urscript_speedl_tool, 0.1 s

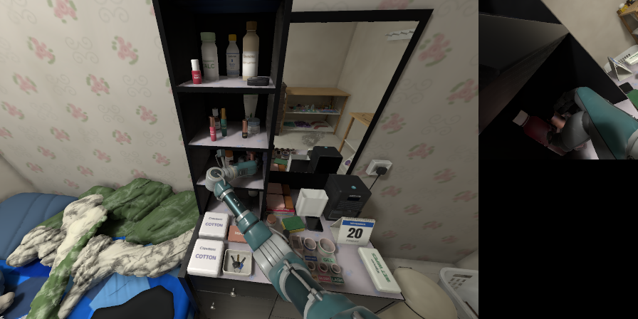R 57 402 620, 24 9 97, 97 0 -24, 42, tips 15 18 125, 24 75 126, 6 75 126, -10 40 66, -21 39 59. Base. Head -15 34. Camera 978, 0 56 83, 100 0 0

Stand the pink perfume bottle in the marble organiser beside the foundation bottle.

speedl(in_tool([0.000, 0.000, 0.000, 0.00, 0.00, 0.00]), a=5)
rq_move(144)
set_thumb([0.000, 0.000, 0.000])
set_index([0.000, 0.000, 0.000])
set_middle([0.000, 0.000, 0.000])
set_ring([0.000, 0.000, 0.000])
set_little([0.000, 0.000, 0.000])
set_base([0.000, 0.000, 0.00])
set_head([0.00, 0.00])
